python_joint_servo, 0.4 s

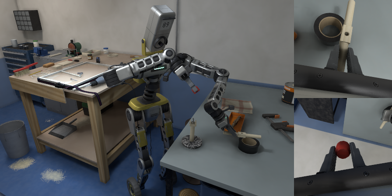R joints 104 34 -77 106 -110 76 -160, 526 -54 448, 68 28 -68, -66 64 -39, 31. L joints 76 30 -101 87 -142 87 114, 563 227 126, 48 48 -73, 71 -70 0, 18. Torso joints 446. Base. Camera 1249 -696 845, -80 42 -42, 48 88 -3
right.servo_j([1.812, 0.599, -1.349, 1.852, -1.914, 1.331, -2.791])
right.gripper.move(0.031)
left.servo_j([1.335, 0.519, -1.766, 1.513, -2.485, 1.511, 1.984])
left.gripper.move(0.018)
torso.move(0.446)
base.move(0.000, 0.000, 0.000)

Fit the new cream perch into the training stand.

right.servo_j([1.812, 0.597, -1.349, 1.851, -1.916, 1.331, -2.790])
right.gripper.move(0.000)
left.servo_j([1.335, 0.520, -1.766, 1.513, -2.485, 1.511, 1.983])
left.gripper.move(0.000)
base.move(-0.019, -0.002, 0.197)
